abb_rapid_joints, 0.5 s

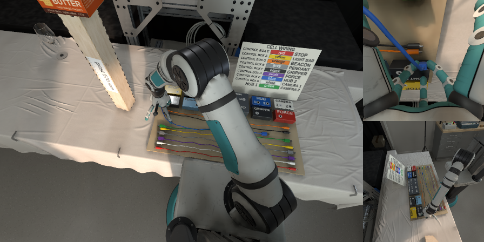R joints -44 49 94 -9 32 15, 504 397 61, 13 0 -99, 79 60 11, 113, tips 0 -118 127, 111 -36 130, 8 12 146, -35 49 147, -15 -4 146. Torso joints 662. Base. Camera 6 200 869, 46 8 -88, 17 -99 0
MoveAbsJ [-43.8,49.2,93.5,-9.4,31.9,14.8], vmax, fine, tool0;
g_MoveTo 112.7;
Set_thumb [0.0,-118.4,126.8];
Set_index [110.5,-36.2,129.9];
Set_middle [8.4,11.8,145.8];
Set_ring [-35.4,48.6,146.9];
Set_little [-15.4,-4.2,146.0];
Set_torso [662.5];
Set_base [0.0,0.0,0.0];

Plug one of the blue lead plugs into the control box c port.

MoveAbsJ [-41.3,51.0,87.4,-3.5,39.1,7.3], vmax, fine, tool0;
g_MoveTo 109.7;
Set_thumb [0.0,-118.3,126.6];
Set_index [111.6,-36.6,128.8];
Set_middle [6.0,8.8,143.3];
Set_ring [-35.2,48.4,146.9];
Set_little [-11.3,-2.3,143.8];
